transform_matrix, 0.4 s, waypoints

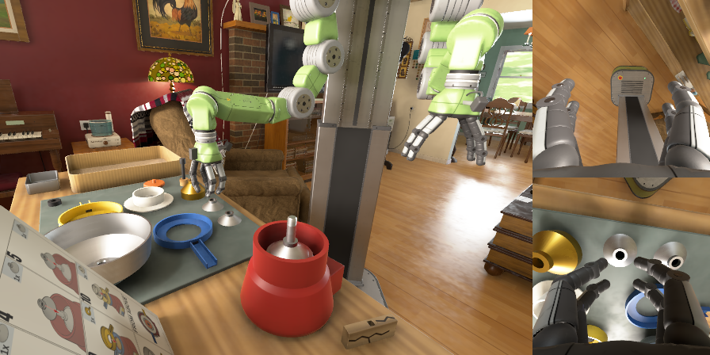R 293 -475 76, 0 0 -100, 59 81 0, 36, tips 18 -26 147, 18 26 147, -18 26 146, -18 -26 147. L 368 123 245, 0 0 -100, 0 -100 0, 126, tips 18 74 147, 18 -74 147, -18 -74 147, -18 74 147. Base. Camera 1024 -211 395, -93 -11 -34, -13 99 4
right matrix: -0.809 0.588 0.002 0.293 0.588 0.809 0.004 -0.475 0.001 0.005 -1.000 0.076; gripper: 0.036; thumb: 0.018 -0.026 0.147; index: 0.018 0.026 0.147; middle: -0.018 0.026 0.146; ring: -0.018 -0.026 0.147
left matrix: 1.000 0.000 -0.001 0.368 0.000 -1.000 0.000 0.123 -0.001 0.000 -1.000 0.245; gripper: 0.126; thumb: 0.018 0.074 0.147; index: 0.018 -0.074 0.147; middle: -0.018 -0.074 0.147; ring: -0.018 0.074 0.147
base: 0.000 0.000 0.000

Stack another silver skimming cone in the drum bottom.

right matrix: -0.809 0.588 0.002 0.293 0.588 0.809 0.005 -0.477 0.001 0.005 -1.000 0.039; gripper: 0.025; thumb: 0.018 -0.019 0.147; index: 0.018 0.019 0.147; middle: -0.018 0.021 0.146; ring: -0.018 -0.020 0.147
left matrix: 1.000 0.000 -0.001 0.369 0.000 -1.000 -0.001 0.123 -0.001 0.001 -1.000 0.245
